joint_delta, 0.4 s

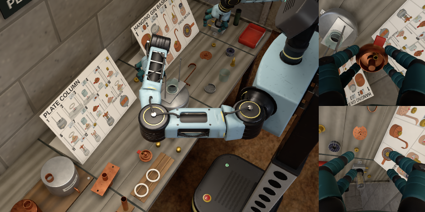R joints 48 77 -54 119 64 -79 21, 469 -351 244, 32 -9 -94, 90 34 27, 58, tips 19 -37 131, 19 37 131, -19 37 131, -19 -37 131. L joints 87 42 -85 106 76 -84 -70, 514 122 302, 27 -6 -96, 69 71 15, 41, tips 19 29 130, 19 -29 131, -19 -29 131, -19 29 131. Torso joints 773. Base. Camera -19 843 1358, 32 -48 -82, -83 -56 0

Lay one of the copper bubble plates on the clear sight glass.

R499502501503500500502501t500500500i500501500m500500500r500499500 L520266505330623386336485t499490497i500518495m500518495r500482495 B500500500
